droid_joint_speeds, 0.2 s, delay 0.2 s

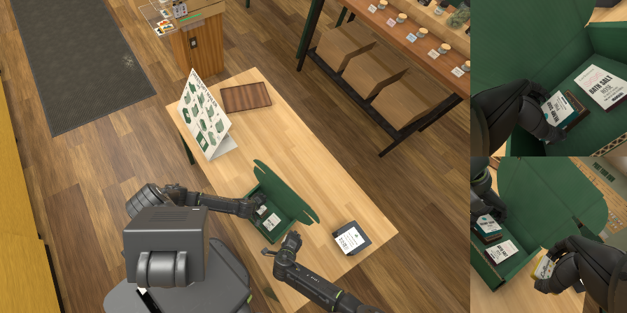R joints 78 47 -135 130 -7 -67 113, 381 -146 153, 14 3 -99, 97 21 14, 41, tips 12 11 105, 17 64 105, 3 64 105, -11 65 101, -23 61 92. L joints 12 20 -54 97 -10 -66 59, 426 51 47, 0 0 -100, -100 2 0, 64, tips 13 -1 104, 18 -77 105, 3 -77 105, -10 -78 102, -23 -78 90. Torso joints 912. Base. Camera 119 -78 1219, 31 31 -90, 72 -69 1

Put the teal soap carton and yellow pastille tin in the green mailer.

[-0.20, -0.13, 0.30, -0.11, 0.25, -0.09, -0.12, 0.68, 0.000, 0.000, 0.000, 0.000, 0.000, 0.000, 0.000, 0.000, 0.000, 0.000, 0.000, 0.000, 0.000, 0.000, 0.000, 0.04, 0.30, 0.12, 0.75, 0.26, -0.42, -0.23, 0.21, 0.000, 0.000, 0.000, 0.000, 0.000, 0.000, 0.000, 0.000, 0.000, 0.000, 0.000, 0.000, 0.000, 0.000, 0.000, -0.001, 0.000, 0.000, 0.00]
